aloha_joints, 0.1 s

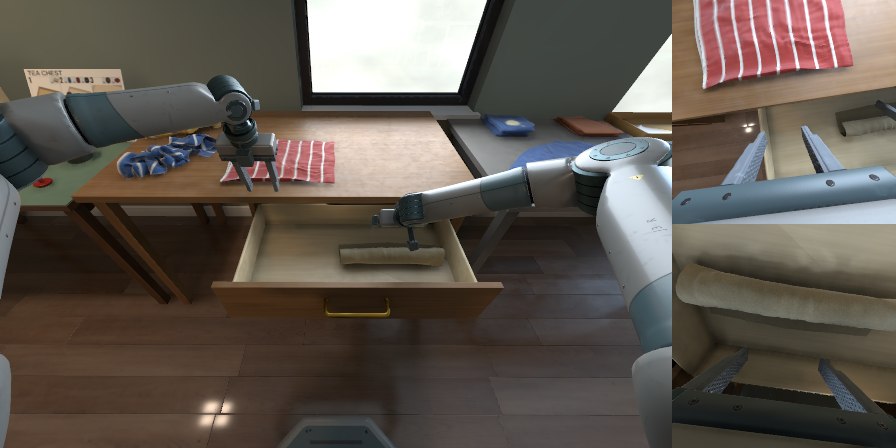R joints 91 30 -125 96 -137 50 94, 746 -192 701, 57 0 -82, 0 100 0, 128. L joints 99 37 -98 93 85 -79 -123, 713 207 899, 24 0 -97, -1 -100 0, 64. Torso joints 601. Base. Head 0 45. Camera 137 0 1329, 70 0 -71, 0 -100 0
[1.719, 0.638, -1.704, 1.628, 1.477, -1.382, -2.143, 0.50, 1.591, 0.532, -2.177, 1.682, -2.394, 0.869, 1.644, 1.00, 0.601, 0.000, 0.000, 0.000, 0.001, 0.787]

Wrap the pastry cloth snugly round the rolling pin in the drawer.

[1.723, 0.637, -1.710, 1.628, 1.479, -1.377, -2.142, 0.50, 1.636, 0.555, -2.178, 1.777, -2.345, 0.920, 1.644, 1.00, 0.602, 0.000, 0.000, 0.000, 0.001, 0.784]
